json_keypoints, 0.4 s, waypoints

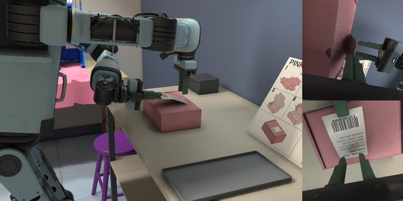R 541 -15 125, -6 0 -100, 4 100 0, 30. L 441 -7 111, 99 -4 -15, 15 -1 99, 0. Base. Camera 33 -1086 494, 31 89 -33, 94 -34 -1
{"right": {"points": [547.2, -16.0, 244.4, 539.5, -40.2, 124.5, 541.6, 9.3, 124.6]}, "left": {"points": [322.5, -2.0, 128.3, 442.5, -7.5, 120.8, 439.6, -7.3, 100.9]}, "base": [0.0, 0.0, 0.000]}

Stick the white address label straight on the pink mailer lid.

{"right": {"points": [546.5, -16.0, 201.8, 538.9, -40.3, 81.9, 541.0, 9.2, 82.0]}, "left": {"points": [321.9, -0.4, 117.7, 442.6, -6.9, 115.2, 438.3, -6.7, 85.5]}, "base": [0.0, 0.1, 0.000]}
